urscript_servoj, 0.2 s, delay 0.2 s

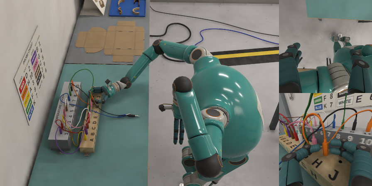R joints 74 63 -78 90 -83 -29 -110, 677 -145 71, 80 60 -1, 60 -80 2, 21, tips 0 -20 129, 12 19 130, -12 18 130. L joints 119 107 -36 132 -33 115 -18, 224 291 350, 0 -1 -100, 0 -100 1, 126, tips 0 75 145, 12 -74 147, -12 -74 147. Torso joints 413. Base. Camera 344 1255 1449, 3 -73 -69, -100 -4 0
servoj([1.2936, 1.0997, -1.3639, 1.5691, -1.4526, -0.4981, -1.9282]) # right
rq_move(212) # right
set_thumb([0.000, -0.020, 0.129]) # right
set_index([0.012, 0.019, 0.130]) # right
set_middle([-0.012, 0.018, 0.130]) # right
servoj([2.0701, 1.8624, -0.6244, 2.3039, -0.5754, 2.0113, -0.3073]) # left
rq_move(0) # left
set_thumb([0.000, 0.075, 0.145]) # left
set_index([0.012, -0.074, 0.147]) # left
set_middle([-0.012, -0.074, 0.147]) # left
set_torso([0.413])
set_base([0.000, 0.000, 0.0000])

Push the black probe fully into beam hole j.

servoj([1.2658, 1.2179, -1.3545, 1.7021, -1.4229, -0.4876, -1.9638]) # right
rq_move(210) # right
set_thumb([0.000, -0.021, 0.129]) # right
set_index([0.012, 0.020, 0.130]) # right
set_middle([-0.012, 0.019, 0.130]) # right
servoj([2.0684, 1.8637, -0.6252, 2.3052, -0.5761, 2.0097, -0.3089]) # left
set_base([0.000, 0.000, -0.0001])
